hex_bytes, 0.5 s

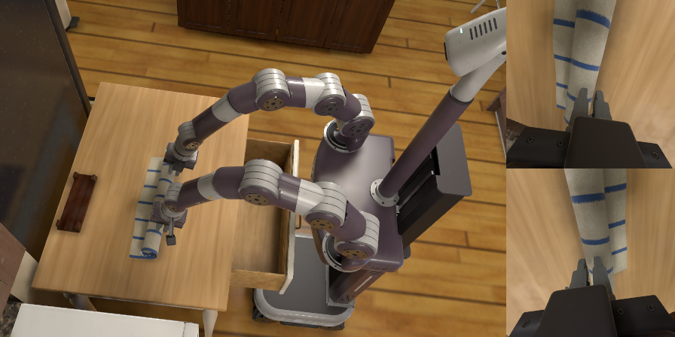R -127 1292 723, -25 97 2, -96 -25 11, 12. L -146 1294 528, -25 97 3, 96 25 -9, 12. Base. Camera 2235, 9 86 50, 99 -10 0

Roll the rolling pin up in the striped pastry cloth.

80C91D87E800800800DF48056E9887800800800DF7800800800
